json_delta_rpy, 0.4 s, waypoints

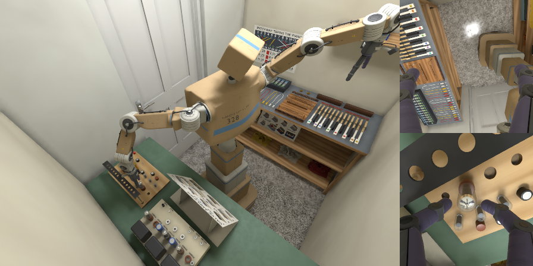R -161 -626 113, 0 0 -100, -94 34 0, 39, tips 0 -28 146, 0 28 146. L 388 435 696, 0 0 -100, 0 -100 0, 126, tips 0 75 146, 0 -74 147. Base. Camera 601 -614 1227, -56 37 -74, 61 79 -7

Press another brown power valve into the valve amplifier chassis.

{"right": {"position": {"x": 0.1, "y": 0.8, "z": -13.2}, "rotation": {"roll": -0.1, "pitch": -0.1, "yaw": -0.6}, "grip": 0.09, "thumb": {"thumb_x": 0.0, "thumb_y": 9.1, "thumb_z": 0.0}, "index": {"index_x": 0.0, "index_y": -8.7, "index_z": 0.0}}, "left": {"position": {"x": -0.3, "y": 0.6, "z": 0.4}, "rotation": {"roll": -0.2, "pitch": 0.1, "yaw": 0.1}}, "base": {"forward": -0.3, "left": -0.4, "turn_left": 0.0}}
